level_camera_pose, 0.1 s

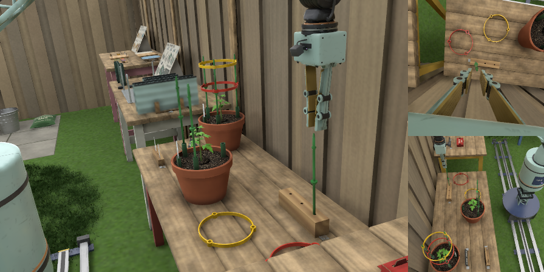R 289 337 965, 0 100 0, -31 0 95, 27. Base. Camera 699, -3 35 94, 100 8 0
R572584491500600500469500595027 B500500500

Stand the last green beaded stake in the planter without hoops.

R572586491500600500469500595027
